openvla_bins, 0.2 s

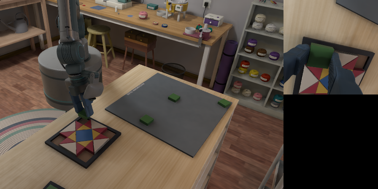R -211 72 962, 15 88 46, 83 14 -53, 40. Base. Camera 676, 6 -82 -57

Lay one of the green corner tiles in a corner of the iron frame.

122 132 123 128 127 128 105 128 128 128
